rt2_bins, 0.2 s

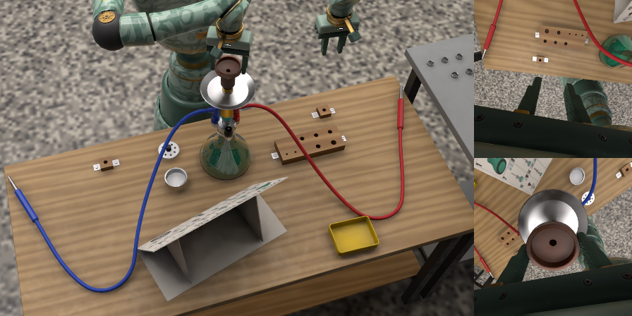R 389 -8 456, 2 -1 -100, -46 -89 0, 73. L 376 307 412, 0 1 -100, -14 -99 -1, 36. Base. Camera 1442 -379 1719, -51 20 -84, 32 95 3

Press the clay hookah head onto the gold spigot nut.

0 128 128 123 128 128 128 109 128 128 128 128 128 128 172 128 128 128
